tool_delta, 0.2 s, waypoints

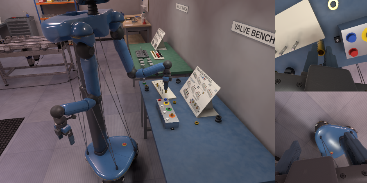R -480 845 830, 0 100 0, -88 0 48, 94. L 229 823 1413, 0 100 1, -37 1 -93, 17. Base. Camera 959, -2 52 86, 100 3 0

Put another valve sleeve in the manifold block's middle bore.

L518549496499500500483 B500500500
